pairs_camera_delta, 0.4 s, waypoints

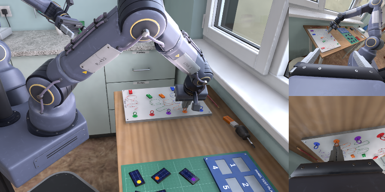R 165 36 872, -4 51 86, -100 3 -7, 1. L -276 -268 956, 72 62 -32, -51 16 -84, 110. Camera 500, 0 -86 -50

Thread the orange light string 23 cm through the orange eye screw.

R: position x=+0 y=+0 z=+1 rotation rx=+0.0 ry=+0.0 rz=+0.0 grip=+25 | L: position x=+0 y=+0 z=+1 rotation rx=+0.1 ry=+0.1 rz=+0.0
